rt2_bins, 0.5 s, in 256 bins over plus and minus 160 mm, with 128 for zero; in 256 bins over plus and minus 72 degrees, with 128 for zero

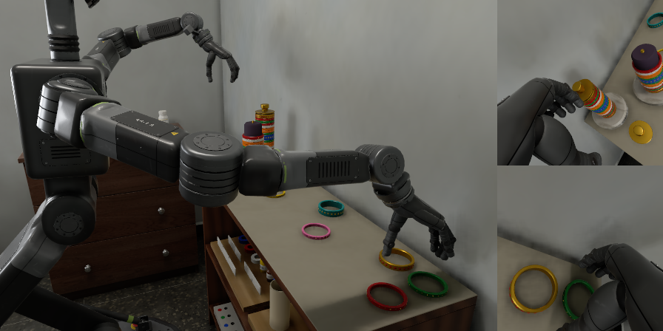R 645 -495 62, -1 1 -100, 96 -27 -1, 89, tips 15 -5 124, 21 98 126, 4 99 126, -13 99 122, -28 99 105. L 485 330 332, 0 0 -100, -86 51 0, 67, tips 15 -6 124, 21 -88 125, 4 -88 125, -13 -88 121, -27 -90 108. Base. Camera 119 -982 475, 32 89 -34, 94 -34 -1

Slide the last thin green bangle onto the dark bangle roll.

0 134 99 116 128 128 125 19 128 128 128 128 128 128 128 128 128 128 128 128 128 128 128 128 128 128 128 128 128 76 128 128 128 128 128 128 128 128 128 128 128 128 128 128 128 128 128 128
